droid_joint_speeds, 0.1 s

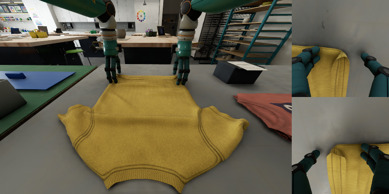R joints 96 38 -82 58 91 -77 -140, 621 -148 19, 1 0 -100, -100 1 -1, 96, tips 0 -57 145, 12 55 147, -12 56 147. L joints 97 34 -82 49 -87 77 34, 638 143 19, 1 0 -100, 100 -1 1, 96, tips 0 57 146, 12 -55 147, -12 -56 147. Torso joints 442. Base. Head 0 35. Camera 192 0 199, 82 0 -57, 0 -100 0

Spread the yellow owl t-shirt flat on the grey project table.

[0.03, -0.14, 0.01, -0.30, 0.08, -0.16, -0.17, 0.26, 0.000, 0.000, 0.000, 0.000, 0.000, 0.000, 0.000, 0.000, 0.000, 0.01, -0.13, 0.03, -0.30, 0.08, 0.09, -0.20, 0.25, 0.000, 0.000, 0.000, 0.000, 0.000, 0.000, 0.000, 0.000, 0.000, 0.000, 0.000, 0.000, 0.00, 0.00, 0.00]
